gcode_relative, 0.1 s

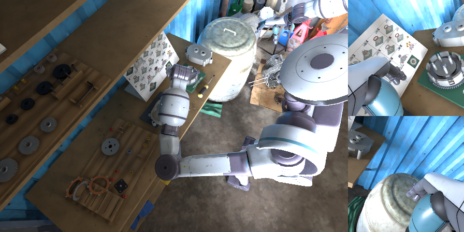R 299 -654 151, 0 0 -100, 94 -35 0, 119, tips 21 -14 152, 30 130 154, 6 130 155. L 692 -64 152, 2 5 -100, -77 64 2, 119, tips 22 14 152, 33 -130 153, 9 -130 155. Base. Camera 327 560 1185, 23 -37 -90, -89 -45 -5

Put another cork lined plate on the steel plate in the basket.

T2 G91 G1 X4.1 Y23.6 Z0.6 A0.3 B0.0 C0.4 S118.6
